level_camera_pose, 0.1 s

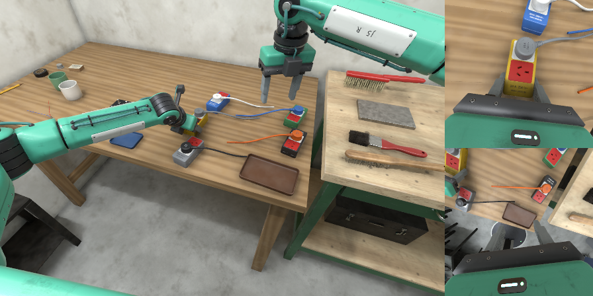R 142 324 485, 0 100 0, 98 0 18, 64. L -114 561 631, 25 81 53, 90 0 -43, 55. Camera 577, 0 73 68, 100 0 0
R536581371500600500598500518064 L471640408525581553590500457055

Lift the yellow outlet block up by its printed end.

R535581371500600500598500519064 L472638408525581553590500457045
